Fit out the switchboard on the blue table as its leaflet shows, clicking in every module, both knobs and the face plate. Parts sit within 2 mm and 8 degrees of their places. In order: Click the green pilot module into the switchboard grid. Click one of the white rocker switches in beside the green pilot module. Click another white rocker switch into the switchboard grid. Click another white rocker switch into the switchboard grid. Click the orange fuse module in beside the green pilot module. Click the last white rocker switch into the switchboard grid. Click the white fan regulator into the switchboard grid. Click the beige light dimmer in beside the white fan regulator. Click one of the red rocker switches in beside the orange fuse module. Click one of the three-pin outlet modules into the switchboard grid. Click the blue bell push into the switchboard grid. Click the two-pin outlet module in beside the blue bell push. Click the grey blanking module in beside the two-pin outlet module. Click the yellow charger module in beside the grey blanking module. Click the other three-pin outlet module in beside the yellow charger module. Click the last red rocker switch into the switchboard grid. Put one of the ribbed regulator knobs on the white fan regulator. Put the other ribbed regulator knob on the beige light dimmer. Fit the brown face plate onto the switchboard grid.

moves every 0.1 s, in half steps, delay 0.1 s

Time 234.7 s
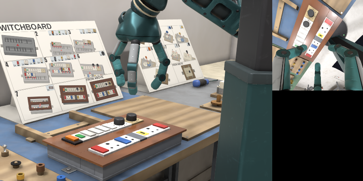C513 R501546451500600500577500436070t500457653i537521652m463522652e575512449

hold
hold
hold
hold
hold
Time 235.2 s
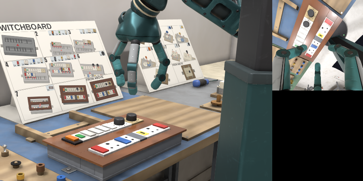C513 R501546451500600500577500436070t500457653i537521652m463522652e575512449

done
